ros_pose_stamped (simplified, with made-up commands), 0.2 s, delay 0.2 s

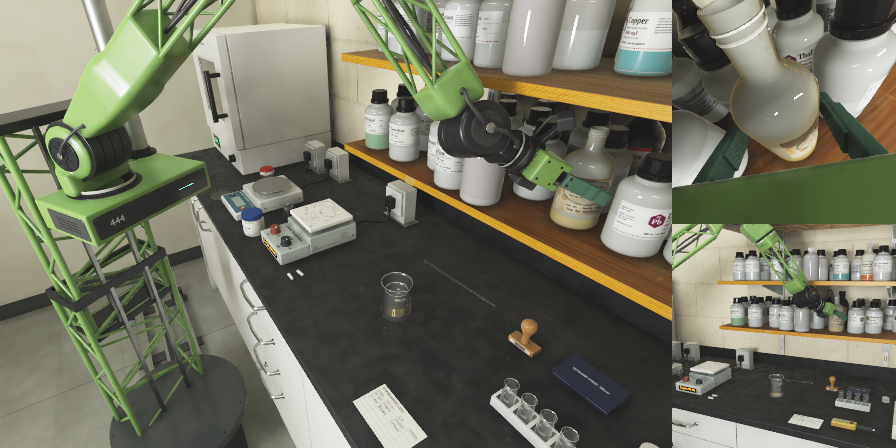R 1094 262 371, 78 44 -45, 49 -87 0, 84. Base. Camera 1022 -486 673, -44 74 -50, 87 49 -4
pose: {position: {x: 1.0940, y: 0.2623, z: 0.3706}, orientation: {x: -0.824, y: -0.216, z: -0.506, w: 0.135}}
gripper: {position: 0.0837}
base: {forward: 0.0000, left: 0.0000, turn_left: 0.000}

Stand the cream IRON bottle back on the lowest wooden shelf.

pose: {position: {x: 1.0875, y: 0.2591, z: 0.3706}, orientation: {x: -0.823, y: -0.216, z: -0.507, w: 0.135}}
gripper: {position: 0.0850}
base: {forward: 0.0000, left: 0.0001, turn_left: 0.000}
